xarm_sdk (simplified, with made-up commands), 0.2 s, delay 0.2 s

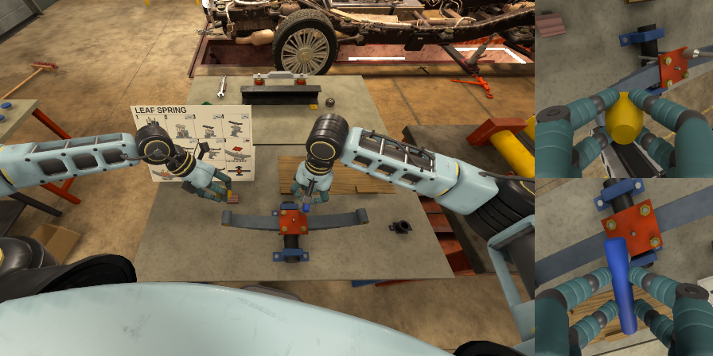R 406 -43 277, 0 -1 -100, 16 99 -1, 11, tips 18 -17 131, 19 10 130, -19 15 131, -19 -11 129. L 365 194 268, 6 -47 -88, -2 -88 47, 7, tips 18 11 130, 19 -11 129, -19 -11 130, -19 11 129. Base. Head 12 57. Camera 123 15 773, 53 11 -84, 20 -98 0
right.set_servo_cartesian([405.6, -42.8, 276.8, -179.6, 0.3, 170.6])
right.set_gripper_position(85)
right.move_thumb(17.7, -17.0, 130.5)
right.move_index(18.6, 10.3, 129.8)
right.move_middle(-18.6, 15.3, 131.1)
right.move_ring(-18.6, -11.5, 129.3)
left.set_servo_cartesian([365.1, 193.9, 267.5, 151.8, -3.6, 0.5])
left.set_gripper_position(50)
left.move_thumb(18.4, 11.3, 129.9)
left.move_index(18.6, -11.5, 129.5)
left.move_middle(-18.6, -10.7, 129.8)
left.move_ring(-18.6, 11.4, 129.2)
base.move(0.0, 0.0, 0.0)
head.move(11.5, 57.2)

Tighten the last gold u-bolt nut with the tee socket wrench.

right.set_servo_cartesian([406.4, -42.6, 277.3, -179.8, 0.4, 111.2])
right.set_gripper_position(4)
right.move_thumb(18.1, 12.0, 114.6)
right.move_index(20.6, -22.7, 108.8)
right.move_middle(-16.6, -27.5, 95.2)
right.move_ring(-16.6, 21.5, 108.3)
left.set_servo_cartesian([364.8, 193.8, 267.7, 151.9, -3.6, 0.5])
left.set_gripper_position(0)
left.move_thumb(15.8, -12.0, 117.8)
left.move_index(21.6, 24.5, 103.5)
left.move_middle(-15.6, 25.3, 103.8)
left.move_ring(-15.6, -23.6, 104.2)
base.move(0.1, -0.1, 0.0)
head.move(11.4, 57.2)
